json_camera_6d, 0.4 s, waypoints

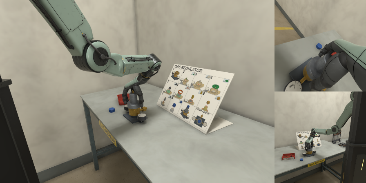R -21 63 914, 6 95 32, -80 -15 59, 89, tips 20 2 149, 31 110 150, 8 110 150, -13 48 80. Base. Camera 1235, -6 -95 -31
{"arm": {"position": [-0.021, 0.063, 0.914], "rotation": [-0.604, 0.289, -0.743, -0.795, -0.149, 0.588], "gripper": 0.089, "thumb": [0.020, 0.002, 0.149], "index": [0.031, 0.110, 0.150], "middle": [0.008, 0.110, 0.150], "ring": [-0.013, 0.048, 0.080]}, "base": [0.000, 0.000, 0.000]}

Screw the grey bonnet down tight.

{"arm": {"position": [-0.021, 0.063, 0.914], "rotation": [-0.094, 0.313, -0.945, -0.994, 0.027, 0.108], "gripper": 0.089, "thumb": [0.020, 0.002, 0.149], "index": [0.031, 0.110, 0.150], "middle": [0.008, 0.110, 0.150], "ring": [-0.013, 0.048, 0.079]}, "base": [0.000, 0.000, 0.000]}
